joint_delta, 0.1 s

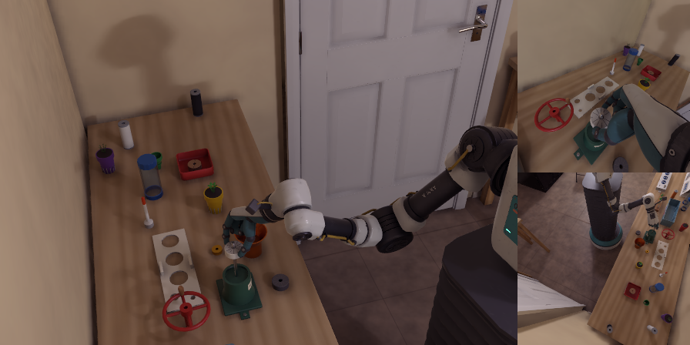R joints 24 20 104 -9 -92 77, 539 -407 1023, 44 13 -89, 29 -96 0, 25, tips 15 19 124, 15 73 125, 6 46 63, -10 43 56, -22 41 51. Torso joints 391. Base. Camera 850 554 2097, -29 -71 -64, -91 41 -5

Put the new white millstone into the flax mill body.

R456489470487571526485t501515497i502485497m500500500r500500500l500500500 B500500500
